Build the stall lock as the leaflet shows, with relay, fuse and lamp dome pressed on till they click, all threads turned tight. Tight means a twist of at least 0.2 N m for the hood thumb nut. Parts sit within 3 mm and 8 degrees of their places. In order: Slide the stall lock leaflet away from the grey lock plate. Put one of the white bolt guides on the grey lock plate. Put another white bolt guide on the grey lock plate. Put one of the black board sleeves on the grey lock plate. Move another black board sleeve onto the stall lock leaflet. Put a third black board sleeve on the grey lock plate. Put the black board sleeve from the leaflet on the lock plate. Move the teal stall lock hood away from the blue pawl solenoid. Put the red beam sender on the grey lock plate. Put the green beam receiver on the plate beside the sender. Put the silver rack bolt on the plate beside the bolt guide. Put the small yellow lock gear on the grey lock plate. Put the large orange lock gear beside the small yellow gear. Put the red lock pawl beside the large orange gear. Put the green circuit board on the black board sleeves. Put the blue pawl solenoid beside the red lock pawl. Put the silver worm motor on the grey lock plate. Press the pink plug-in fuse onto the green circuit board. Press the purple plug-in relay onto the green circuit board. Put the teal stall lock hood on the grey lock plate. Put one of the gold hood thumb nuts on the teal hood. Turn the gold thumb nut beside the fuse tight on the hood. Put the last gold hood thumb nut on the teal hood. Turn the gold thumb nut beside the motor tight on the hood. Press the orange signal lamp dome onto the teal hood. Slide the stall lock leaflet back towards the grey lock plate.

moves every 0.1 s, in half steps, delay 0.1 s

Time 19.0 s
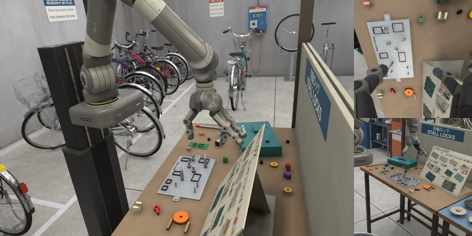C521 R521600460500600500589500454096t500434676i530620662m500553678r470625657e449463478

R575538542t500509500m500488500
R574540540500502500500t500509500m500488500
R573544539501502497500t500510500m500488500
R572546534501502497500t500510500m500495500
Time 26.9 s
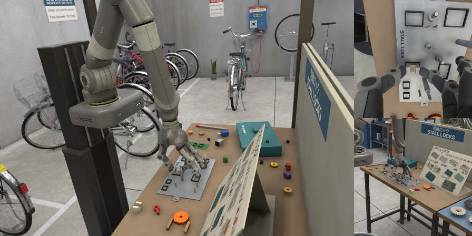C521 R487635468503600498593496464026t500474676i530598676m500523678r470594676e460470474

hold
hold
Rt500504499m500493498
Rt500501500m500498500
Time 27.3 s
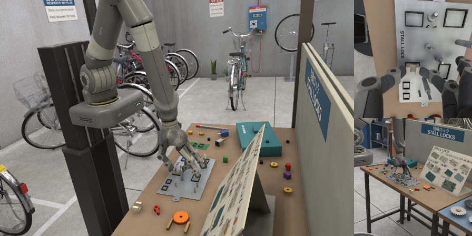C521 R487635468504600498593496464026t500474676i530598676m500523678r470594676e459470473

Rt500499500m500501500
Rt500498500m500502500
Rt500496500m500503500
Rm500503500
Ri500505497m500503500r500506498
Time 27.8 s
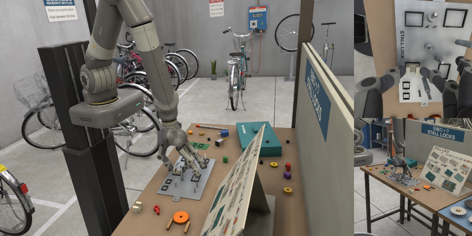C521 R487635468504600498593496464030t500472676i530598676m500525678r470594676e459470473

Ri500514491r500518491
Ri500516490r500520489
Ri500516489m500501500r500518488
R500496500i500514489r500514489
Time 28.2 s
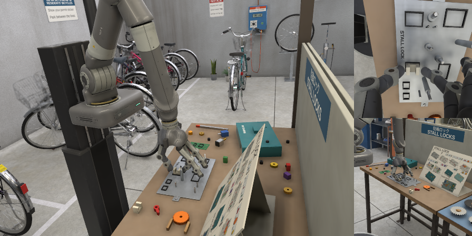C521 R487635468504600498593496464035t500470676i530609669m500528678r470609669e459470473

R500490500i500510492r500510492
R500482500i500507494r500507495
R498466501r500504497
R497448499
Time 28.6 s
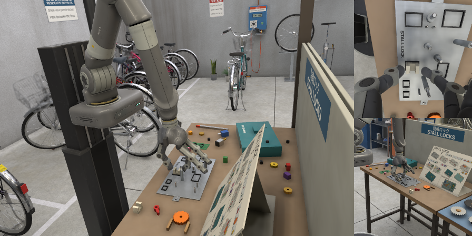C521 R487633468504600498593496464036t500470676i530623658m500528678r470623658e456469473

R492440491
R484444475
R463466447504500499500
R444488422506500501500e438500467
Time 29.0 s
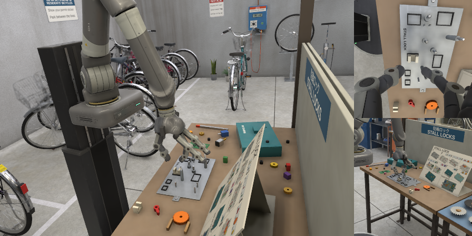C521 R485621465504600498593495464036t500470676i530624657m500528678r470625657e441462475

R436498408506500501500e442506462
R436500408506500501500
R434500409506500501500
R433500408504500502500
